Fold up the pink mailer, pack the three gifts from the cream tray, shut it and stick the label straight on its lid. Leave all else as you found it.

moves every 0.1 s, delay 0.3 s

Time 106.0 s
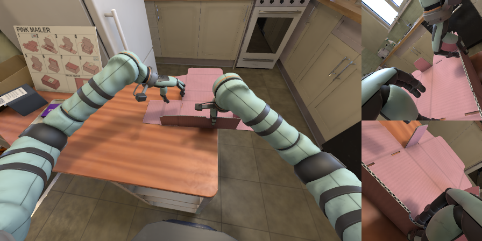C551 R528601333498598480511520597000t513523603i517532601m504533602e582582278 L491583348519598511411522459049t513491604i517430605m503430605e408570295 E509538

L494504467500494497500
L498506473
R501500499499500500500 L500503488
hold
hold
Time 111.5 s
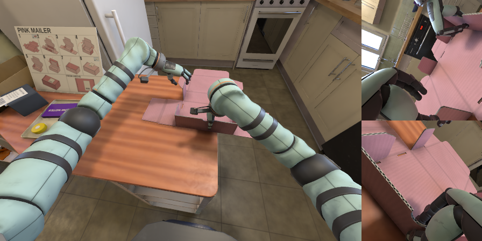C551 R526602331497598480512520597000t514521603i516530600m504531600e581584278 L498586374525592529403522514037t513486604i517436605m503436605e431566305 E509538

hold
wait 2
L506503506500502500500t500495500i500505500m500505500
L511509511500505500500
L510514509t500495500i500505500m500505500
L506516505501501500500t500496500i500505500m500505500
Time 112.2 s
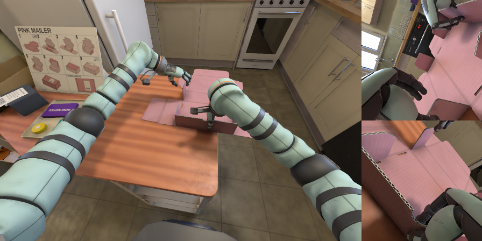C551 R526602331497598479512521597000t514521603i516530600m504531600e581584278 L499588375524592530403521515037t513486604i517436605m503436605e433567306 E509538

L502510502i500505500m500505500
Lt500497500i500505500m500505500
Lt500497500i500505500m500505500
Lt500497500i500505500m500505500
Lt500496500i500505500m500505500
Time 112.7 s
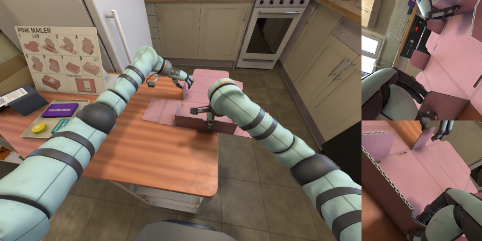C551 R526603331497598479512521597000t514521603i516530600m504531600e581584278 L502595379527592530404521520023t513479604i517443605m503444605e442565307 E509538

Li500505500m500506500
Lt500496500i500505500m500506500
Lt500496500i500505500m500506500
Lt500496501i500506500m500505500
Lt500496500
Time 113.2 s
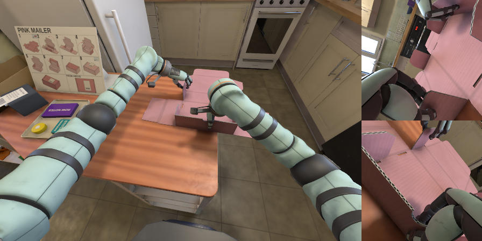C551 R526603331497598479512521597000t514521603i516530600m504531600e581584278 L502595379526592530404521520011t513475604i517451605m503451606e442565307 E509538

Lt500495500
L500499499501500500500t500495498i500504498m500503498
L499499495506499499500t501490496i499507497m501505497
L499498490512497498500t501484494i499510495m501507496
L498497488516497497500
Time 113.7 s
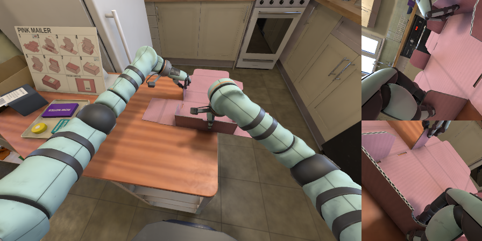C551 R526603331497598479512521597000t514521603i516530600m504531600e581584278 L502595379526592530404521520001t513471605i518457606m503457606e442565307 E509538

L498497487516497496500
L499499488516497496500t502485494m500507496
L499500488516497496500
L500501487515497496500
L499502487513498497500
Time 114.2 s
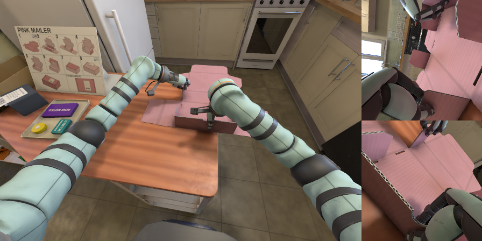C551 R526603331497598479511521597000t514521603i516530600m504531600e581584278 L501594376527582551404520520000t512470604i517459605m504457606e430577301 E509538

L498503486509499498500
L498504484
L499505483498500500500t505484495i500508497m502508496
R501507500i498489492 L499507484494501501500
L498510485492502501500
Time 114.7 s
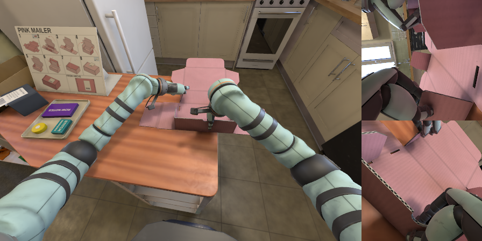C551 R526603330497598479511521597000t513520603i516529600m504531600e581584278 L500594369528564571404520520000t510470604i517460604m502457606e421590290 E509538

L497513486490503502500t511484495i498510496
L498516488489503502500t514484494
L499517490489503502500
L500513494t514483494i496512494m500505497
hold
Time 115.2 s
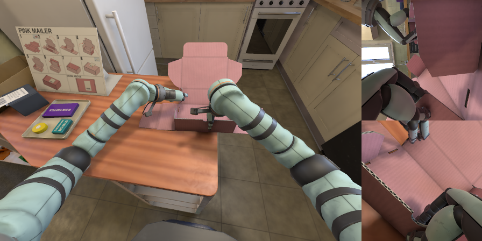C551 R526603331497598479511521597000t513520603i516529600m504531601e581584278 L498597362528570565404521519000t506470604i520458605m504459605e417590289 E509538

hold
Li502508497
L501502502497500501500
L500499505492498501500
L500495509486496502500i499510496e508488513
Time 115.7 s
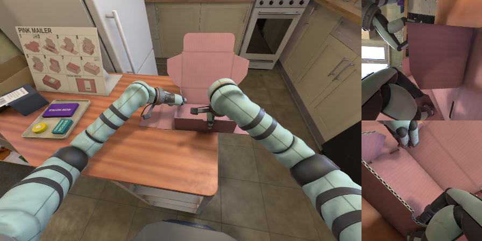C551 R526603331497598479511521597000t513520603i516529600m504531600e581584278 L498601358528576558404521520000t512471604i514459604m504460605e416589289 E509538

L500494511483497502500
L500494511483499502500
L499494512483501503500
L499494511484502502500
L500496507490502501500
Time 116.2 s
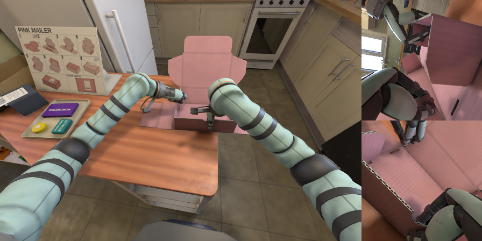C551 R526603331497598479511521597000t513520603i516529600m504531600e581584278 L497598361524586545403521512000t514470604i520459605m504459605e418584294 E509538

Li496510495
hold
hold
Lt503491497i499505498m500503498
Lt500501500i501501500m500501500
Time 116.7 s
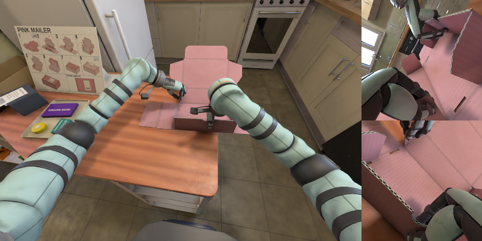C551 R526603331497598479511521597000t513520603i516529600m504531600e581584278 L497597364522594525403520510000t514470604i519460605m504459605e424575300 E509538

Li502499500m500499500
Lt501502500i502499501m500498500
Lt501501500i501498501m500497500
Lt501502500i501497501m500497500
L500499500t500507500i500488501m500489500
